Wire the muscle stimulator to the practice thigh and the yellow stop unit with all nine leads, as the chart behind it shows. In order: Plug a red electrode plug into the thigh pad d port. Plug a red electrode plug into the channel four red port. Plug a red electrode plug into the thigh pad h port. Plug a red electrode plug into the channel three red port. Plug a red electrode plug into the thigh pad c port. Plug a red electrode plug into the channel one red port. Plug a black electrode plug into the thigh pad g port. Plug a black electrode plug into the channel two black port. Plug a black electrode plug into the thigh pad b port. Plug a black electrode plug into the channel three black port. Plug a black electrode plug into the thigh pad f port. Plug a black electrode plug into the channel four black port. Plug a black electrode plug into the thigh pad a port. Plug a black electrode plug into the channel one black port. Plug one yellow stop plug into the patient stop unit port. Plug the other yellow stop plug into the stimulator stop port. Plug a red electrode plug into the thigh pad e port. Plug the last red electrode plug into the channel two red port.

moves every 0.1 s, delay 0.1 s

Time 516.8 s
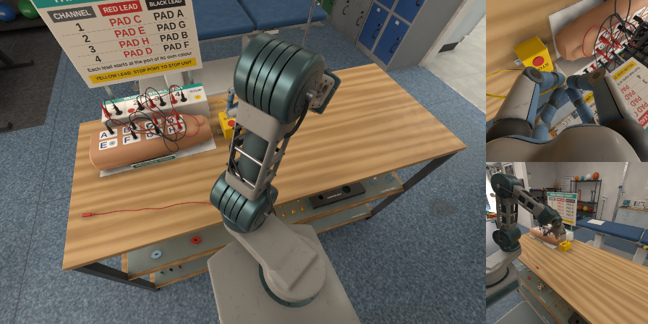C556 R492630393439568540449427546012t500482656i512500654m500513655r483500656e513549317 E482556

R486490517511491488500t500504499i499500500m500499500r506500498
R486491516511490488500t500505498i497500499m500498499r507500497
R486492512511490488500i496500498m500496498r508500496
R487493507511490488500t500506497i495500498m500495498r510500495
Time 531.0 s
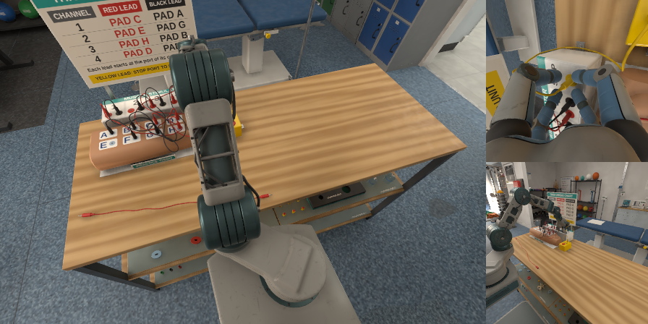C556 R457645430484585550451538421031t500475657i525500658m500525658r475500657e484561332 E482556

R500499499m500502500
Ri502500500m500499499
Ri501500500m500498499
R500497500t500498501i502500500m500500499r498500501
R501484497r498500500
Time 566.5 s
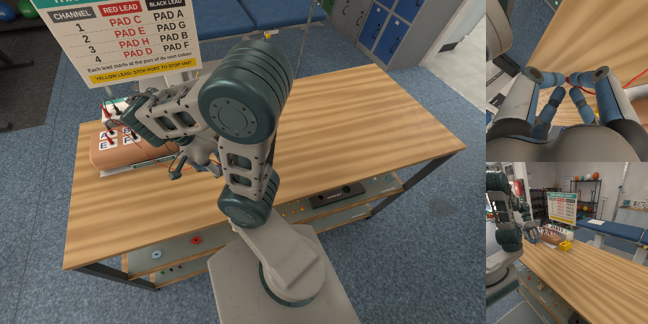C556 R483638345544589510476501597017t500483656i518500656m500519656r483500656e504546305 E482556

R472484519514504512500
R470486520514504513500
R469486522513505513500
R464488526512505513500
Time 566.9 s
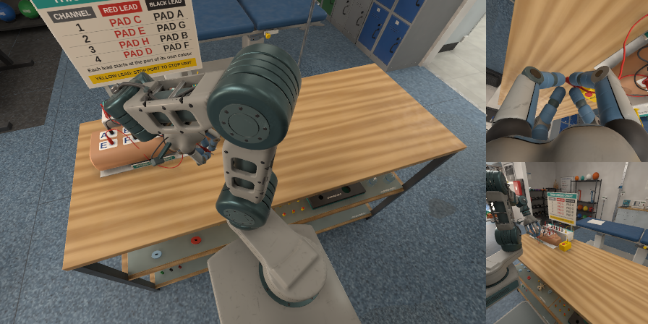C556 R472632352530592524482481596017t500483656i518500656m500519656r483500656e505546304 E482556

R460490529511505514500
R458491530510506514500
R457491531509506514500
R456493531509505513500
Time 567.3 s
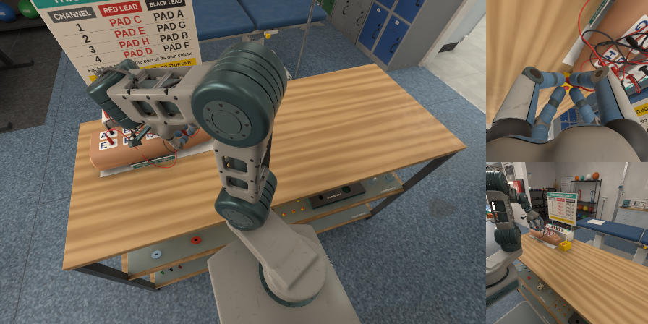C556 R455627365515592537496463593017t500483656i518500656m500519656r483500656e499547306 E482556

R457494531508505513500
R457495531508506514500
R457496532507506515500
R457497532507505514500
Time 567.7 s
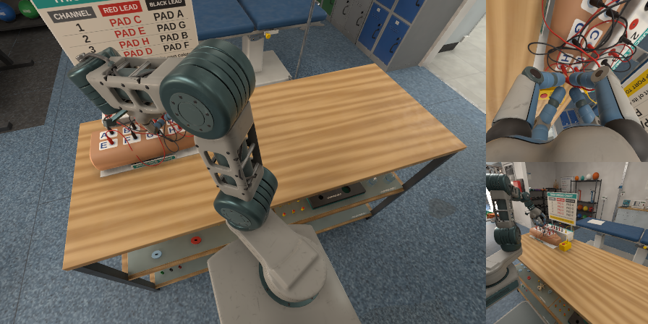C556 R436624379502588547513453588017t500483656i518500656m500519656r483500656e489548310 E482556

R457497532506505514500
R456498531506505514500
R456500532505505514500
R456504532504506514500
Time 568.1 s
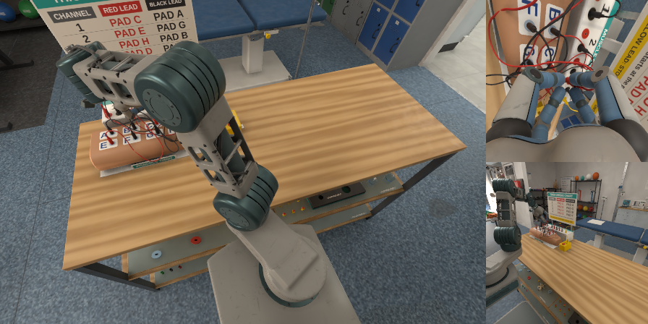C556 R417623392489583555530450581017t500483656i518500656m500519656r483500656e478552316 E482556

R459508531503506514500
R466515525501506510500
R475521518499506506500
R486522510497505503500
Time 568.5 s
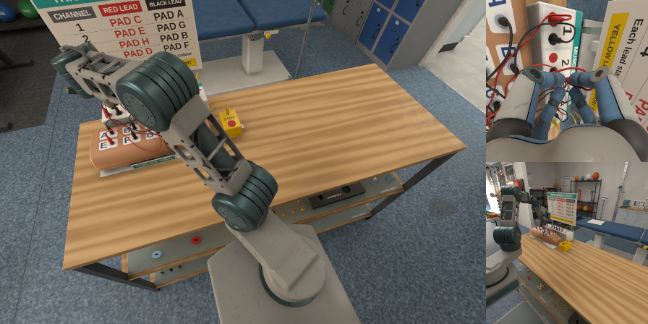C556 R400626405481579559546454576017t500483656i518500656m500519656r483500656e466561324 E482556

R495520504496503500500
R500512501
hold
hold
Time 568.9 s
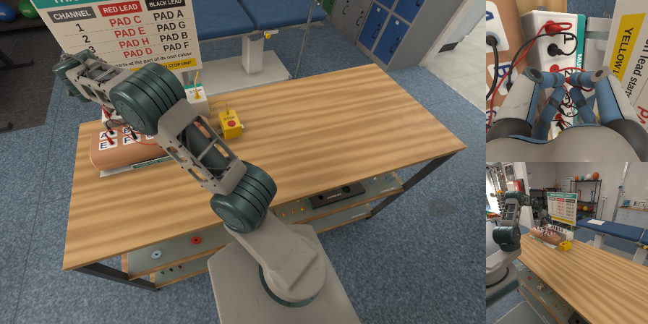C556 R396634408483581556551458575017t500483656i518500656m500519656r483500656e461567327 E482556

R501500500
hold
hold
hold
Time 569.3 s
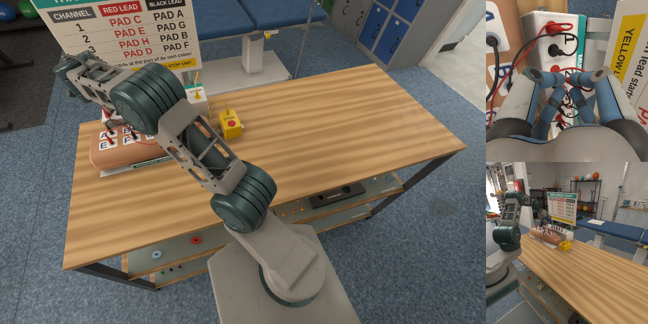C556 R396634408482581556551458576017t500483656i518500656m500519656r483500656e461567328 E482556

hold
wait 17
R500506499500500501500
R499513499501500503500
R499516499502500503500
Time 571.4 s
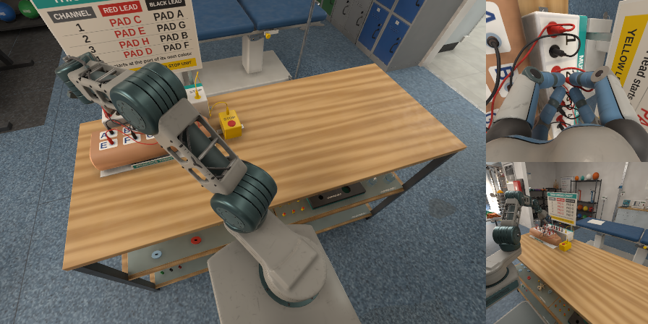C556 R396636407481580556551459576017t500483656i518500656m500519656r483500656e461567328 E482556

R499515498501499503500
R499511498501499502500
R500507500
R500504500500500500500
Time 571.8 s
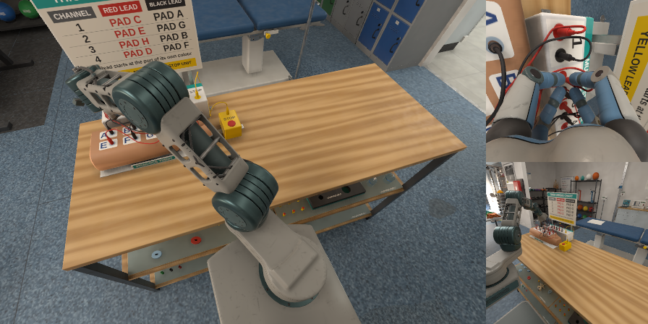C556 R395642407478578558552459575017t500483656i518500656m500519656r483500656e462567328 E482556

hold
hold
hold
R500501500502500500500t500501500i497500499m500497499r502500499
R500502500504501499500i496500499m500496499
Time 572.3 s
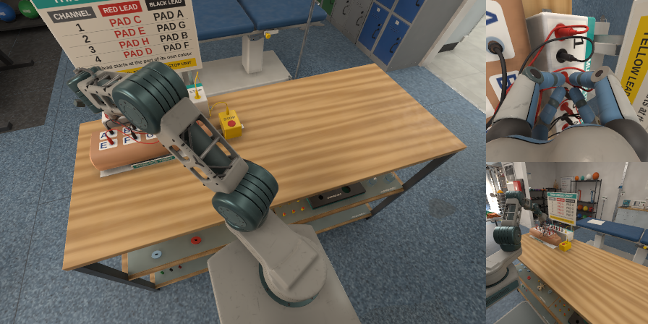C556 R395642407479579558552459575017t500483656i518500656m500519656r483500656e462567328 E482556

R500502500r503500499
R500502501t500501499m500496498
R501502502501500500500i496500498
R501502502t500501500m500495498
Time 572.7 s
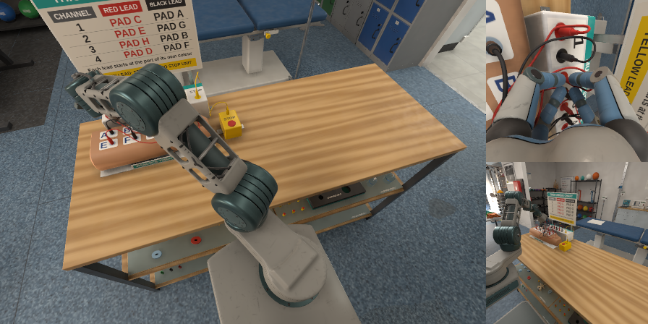C556 R395643407480577561552456573015t500484656i517500656m500518656r486500655e461567328 E482556

hold
R500501500
R500501500r501500500
hold
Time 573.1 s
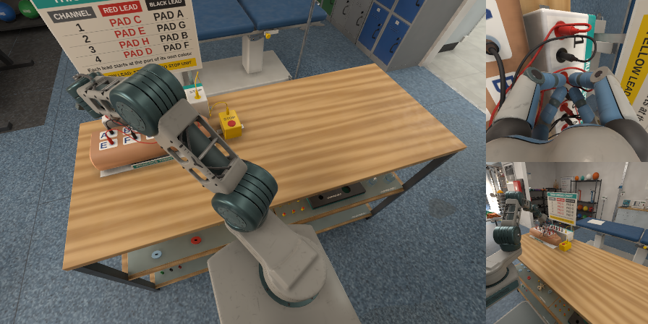C556 R396643408480576561552455573014t500485656i517500656m500518656r487500655e460567328 E482556

Rt500501500
hold
Ri495500499
R498501500
R497502499i495500498m500495498r501500500
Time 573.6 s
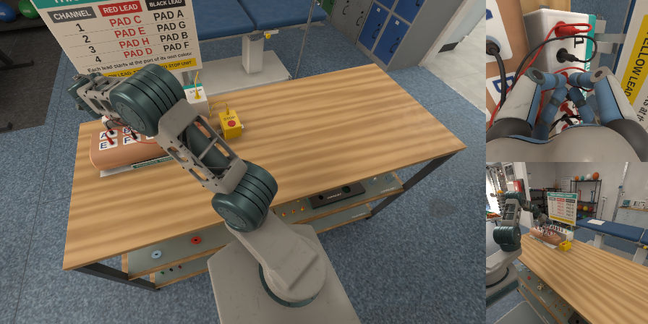C556 R395644408480576561552455573013t500486656i517500656m500518656r487500655e460567328 E482556

hold
R500502500
R502502501t500501500
R504503502
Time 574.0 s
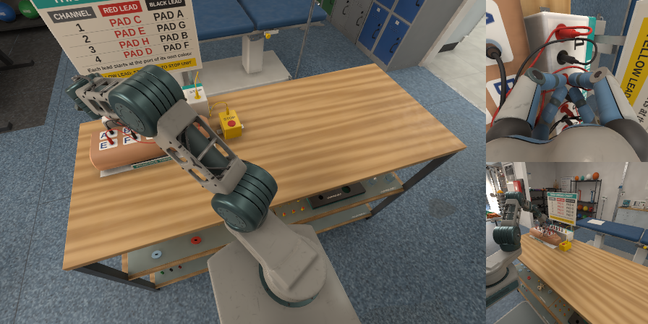C556 R395644408480576561552455573013t500486656i517500656m500518656r488500655e460568328 E482556

Ri495500498
Rm500494498
hold
Rr501500500
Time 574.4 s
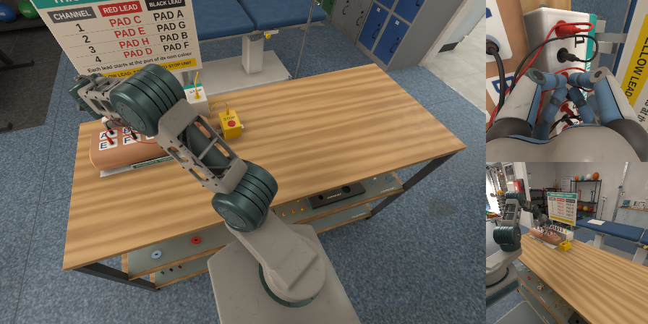C556 R396644408479576561552455573012t500487656i517500656m500518656r488500655e460568328 E482556

hold
R498502500i494500498
R496502499
hold
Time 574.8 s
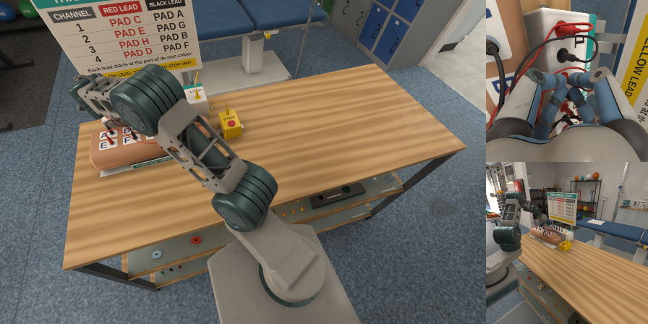C556 R395644408479576561552455573012t500486656i517500657m500517656r488500655e460568328 E482556

hold
R502502500
R504502501
hold
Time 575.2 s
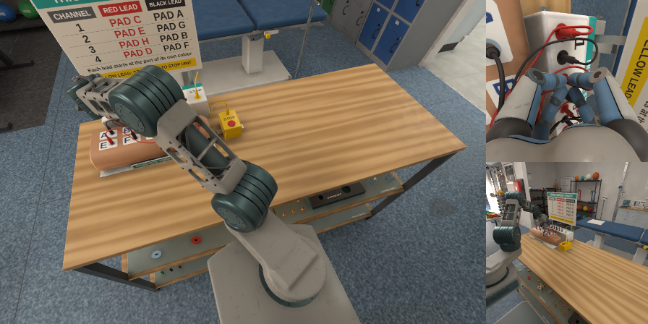C556 R395644408479576561552455573012t500486656i517500657m500518656r488500655e460568328 E482556

hold
Rt500501500
R499501500
Rm500494498
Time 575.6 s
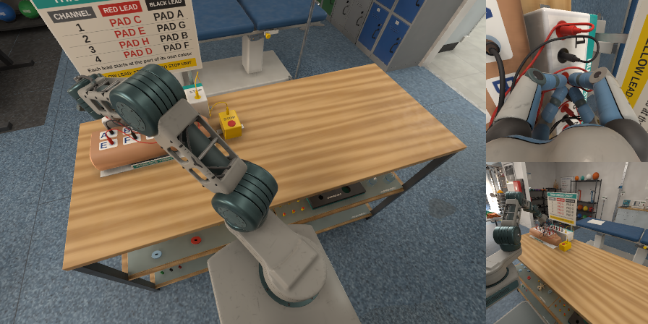C556 R396644408479576561552455573012t500487656i517500657m500517657r488500655e460568328 E482556

R499501500
Rr501500499
Rm500493497
hold
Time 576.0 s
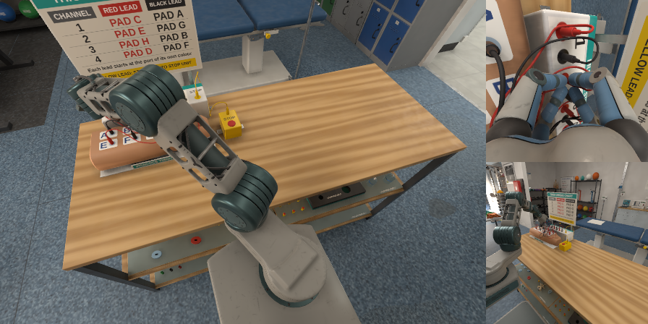C556 R395644408480576561552455573012t500487656i517500657m500517657r488500655e460568328 E482556

Rt500498500i497500498m500497498r498500500
Rt500492501i503500500m500503500r492500502
Rt500489502i507500501m500507501r488500503
Ri507500501m500507501r489500503
Rt500494501i506500501r492500502
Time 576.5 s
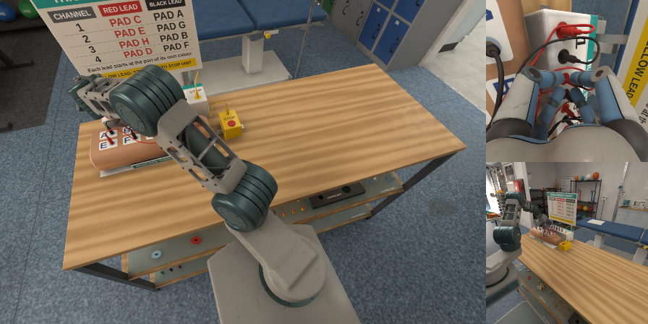C556 R395645408480576561552455573024t500478657i521500657m500522657r480500657e460568328 E482556

Rt500496500i503500500m500502500r495500501
Rr496500501
Rr497500500
Rr497500500
R500499500499500500500
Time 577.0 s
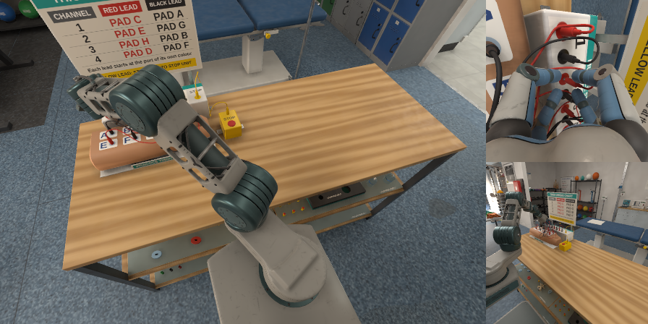C556 R395645408480576561552455573032t500474657i524500657m500525658r475500658e460568328 E482556

R499499502496500498500i500500499m500498499r499500500
R499499505493500497500t500501500i499500500r502500500
R498499507492500496500
R498497507492500497500
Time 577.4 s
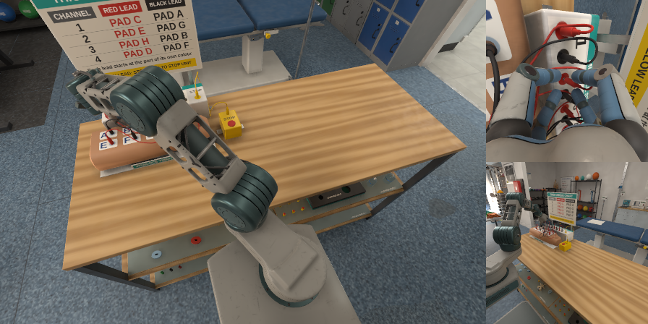C556 R395644409481580557551458575031t500474657i523500656m500524657r474500657e459570330 E482556

R499498503495500498500i501500501m500501501
hold
R500500500r499500500
Ri501500500
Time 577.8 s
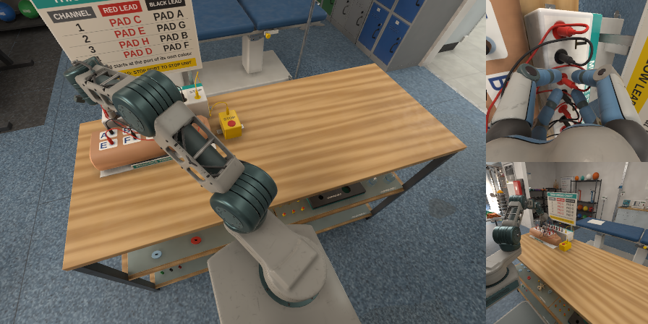C556 R395644410484585551550463578030t500475657i524500657m500524657r476500657e457573332 E482556

Rt500506500i495500500m500494500r505500500
Rt500511500i494500500m500489500r511500500
R500500500t500510500i495500500m500494500
Rt500505500i495500500m500494500r505500500
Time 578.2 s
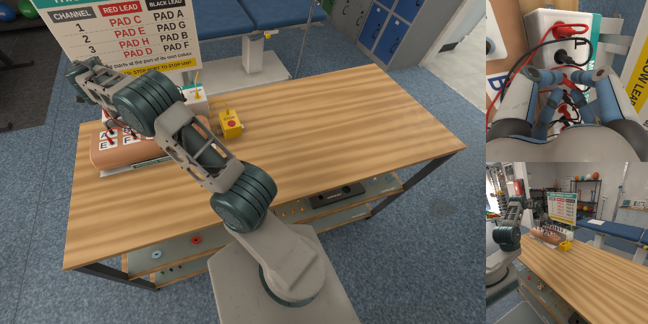C556 R394644410484585551550462578020t500480657i521500658m500520658r480500657e457573332 E482556

Rt500502499i496500499m500495498r502500499
Rt500506497i487500495m500486494r510500495
Rt500511494i480500490m500479489r517500491
R500501500t500511494i478500488m500478488r517500490
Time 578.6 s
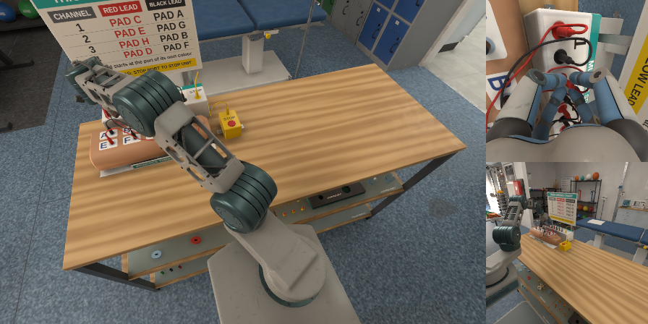C556 R394644410484585551550462578008t500488656i517500658m500515658r489500655e457573332 E482556

Rt500506497i483500491m500483491r510500495
R500502500t500504498i486500492m500485492r507500496
Rt500503498i487500493m500486493r506500497
Rt500504498i485500492m500485492r507500496
R500503501t500505497i483500492m500483491r509500495
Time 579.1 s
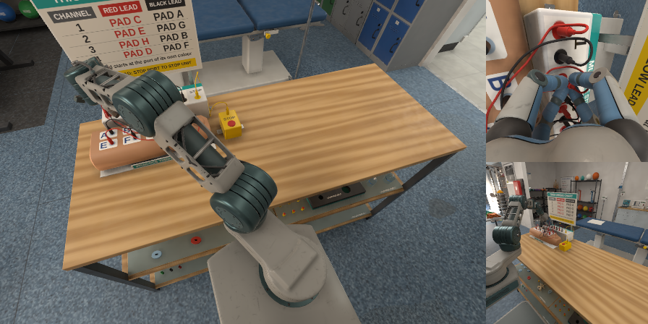C556 R394644410484585551550462578006t500490655i517500657m500515658r491500655e457573332 E482556

R500504502t500507496i481500490m500481489r511500493
R500506502m500480489r512500493
R500507502t500507496i480500489
R500508502t500508496i479500489m500479488r512500493
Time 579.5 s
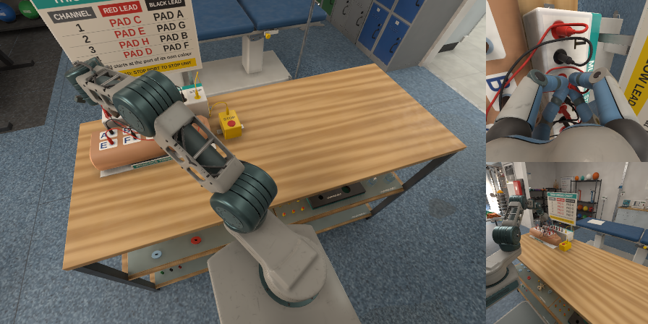C556 R394644411484584551550462578006t500490654i517500657m500515658r492500654e457574333 E482556

R500510502i478500488r513500492
R500511501t500508496m500478487
R500512501
R499512501
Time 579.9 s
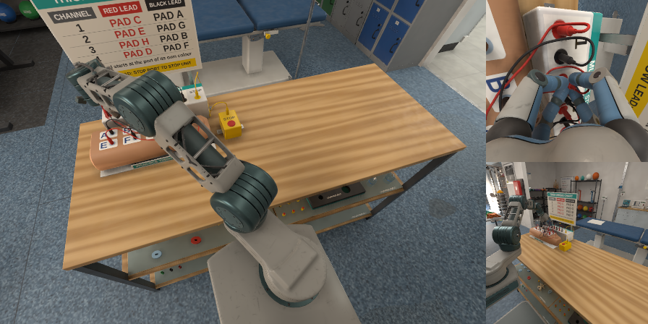C556 R394645411484584551550462578005t500491654i517500657m500515658r492500654e457574333 E482556

hold
hold
hold
R499504502
R499500502
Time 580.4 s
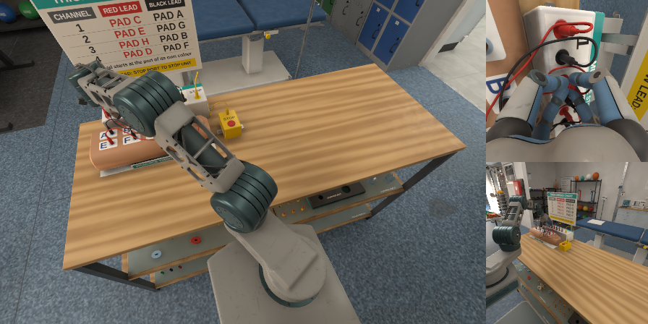C556 R394646411484584551550462578005t500491654i517500657m500515658r492500654e457574333 E482556

R499499502
R499499501
R499499501i479500489m500479488r512500493
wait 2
Rt500505497i482500490m500482490r510500494
Rt500497500i492500495m500493495r499500499
Rt500488502i504500499m500506499r487500502
Rt500485503i508500500m500510500r484500503
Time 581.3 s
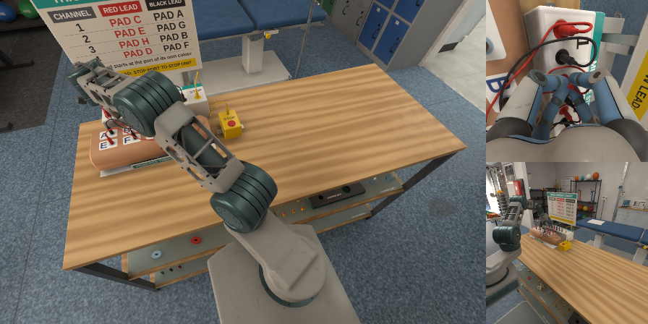C556 R395646411485585550550463578007t500490655i517500657m500515658r491500654e457574333 E482556

Rt500487503i509500501m500511501r484500504
Rt500494501i509500501r492500502
Rm500503500
Ri504500500
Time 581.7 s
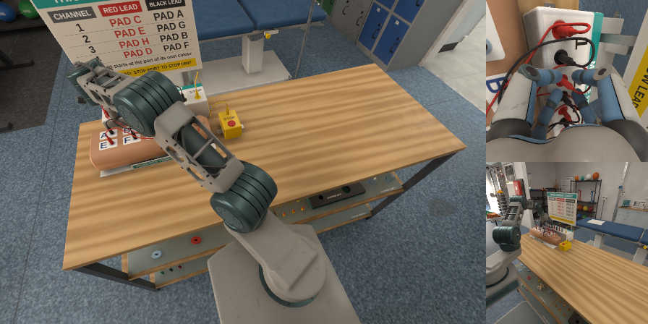C556 R394645411484585551550462578031t500475657i525500657m500526658r475500657e457574333 E482556

hold
R501500500t500498501m500499500
R501498499
R501496498i500500501
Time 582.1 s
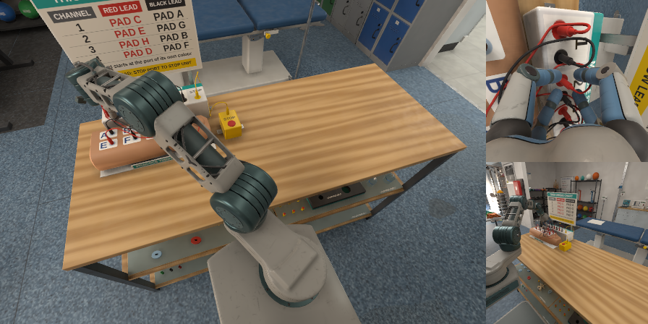C556 R395645411484585551550462578032t500475657i528500657m500526657r475500657e457574333 E482556

R501495497i499500500
Rt500501500
Ri498500500
Ri498500500
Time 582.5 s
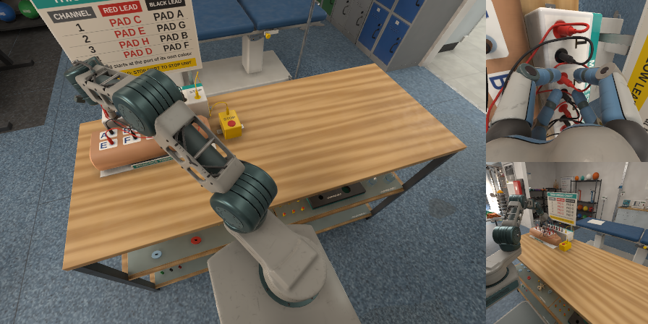C556 R395644410484585551550462578033t500474658i528500657m500525658r475500657e458573332 E482556

hold
R501491498t500498500i501500500m500502500r498500500
R502474495
R510462491
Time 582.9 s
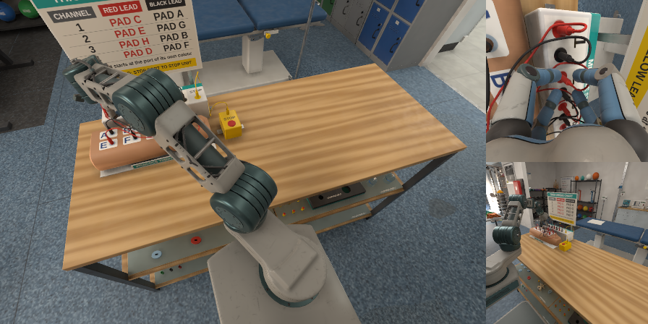C556 R395641409484585551550462578034t500474658i526500657m500526658r474500658e458572332 E482556

R524460488499500499500
R537466488498500498500
R547475490497501498500
R552483491497501498500
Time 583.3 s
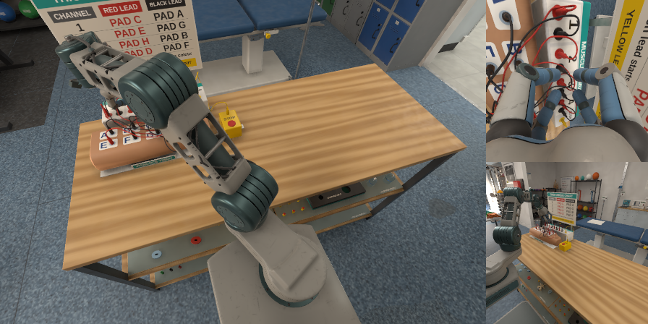C556 R406625404485586550549463579036t500472658i527500657m500527658r473500657e467562327 E482556

R554488491496501498500
R554491491496500498500
R555493492496500497500
R556494493496501497500
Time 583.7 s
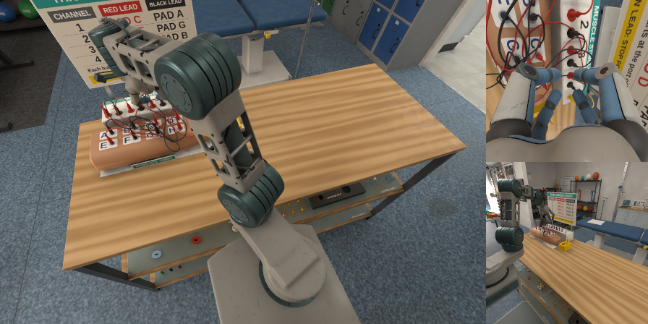C556 R429620400487588546548465580036t500472658i527500657m500527658r473500657e485552322 E482556

R555496493496501497500
R556497493497501497500
R556497493497501498500
R556498493496501498500
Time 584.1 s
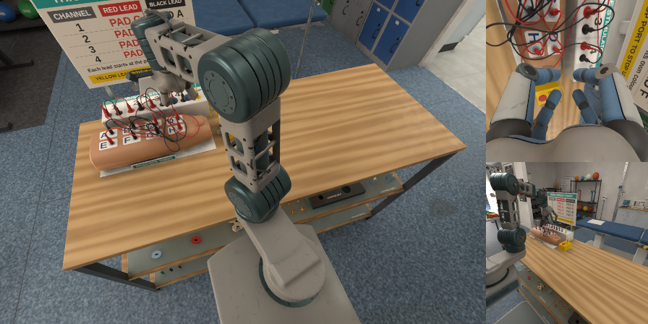C556 R453618397491590543548466581036t500472658i527500657m500527658r473500657e502547316 E482556

R556499493496500497500
R555499493496500497500
R555499493496501498500e530501487
R555500494497501498500e529502487
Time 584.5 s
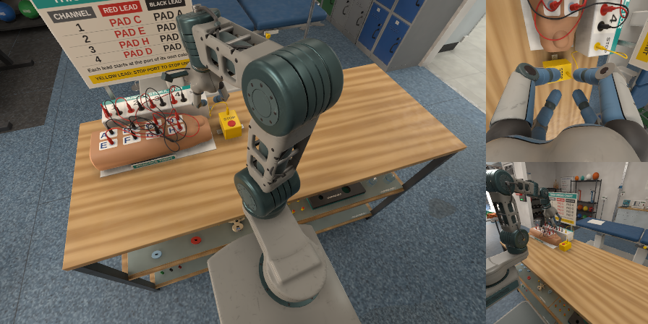C556 R477618394493592538547469583036t500472658i527500657m500527658r473500657e516546309 E482556

R555501494497500497500
R554501496497500497500
R554501500496501498500
R555501503496501498500
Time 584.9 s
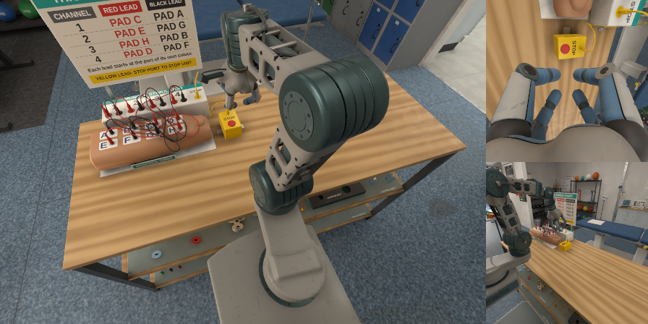C556 R504618392497594534547471584036t500472658i527500657m500527658r473500657e529548302 E482556

R555501503497501498500
R554501501497501498500
R555501499497500497500
R555501496497500497500
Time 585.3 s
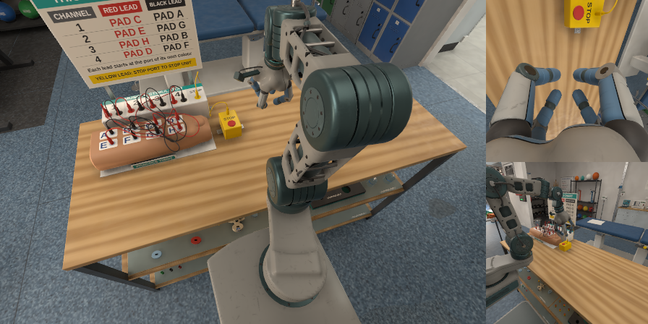C556 R524619392500595530547473584036t500472658i527500657m500527658r473500657e533548301 E482556

R554501493497501498500
R550501488498501498500
R543501483498501498500
R529500483
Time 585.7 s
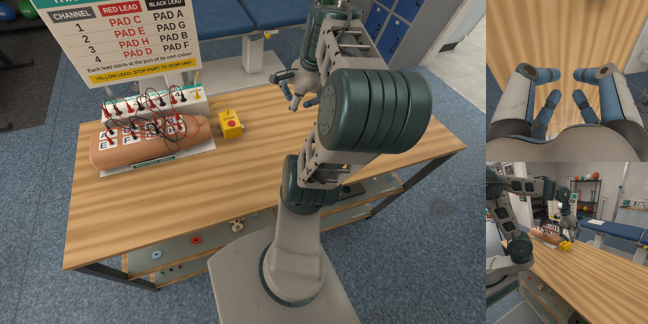C556 R547619388503596527546475585036t500472658i527500657m500527658r473500657e538548300 E482556

R513500491499500499500
hold
hold
hold
